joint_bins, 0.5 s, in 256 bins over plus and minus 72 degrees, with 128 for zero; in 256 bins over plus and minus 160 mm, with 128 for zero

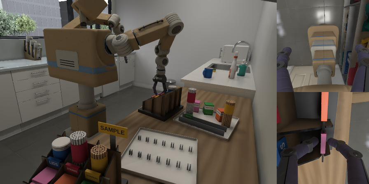R joints -48 133 16 123 -41 3 68, 306 -391 917, 1 2 -100, 14 99 2, 18, tips 0 -17 146, 0 17 147. L joints 131 -12 -107 79 -72 43 -87, 348 -5 1112, 0 0 -100, 0 -100 0, 126, tips 0 75 146, 0 -74 147. Torso joints 542. Base. Camera -720 -841 1309, 81 49 -32, 52 -85 3

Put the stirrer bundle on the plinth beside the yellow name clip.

147 128 127 133 120 140 130 36 128 128 128 128 128 128 128 128 128 128 128 128 128 255 128 128 128 128 128 128 128 128 128 128
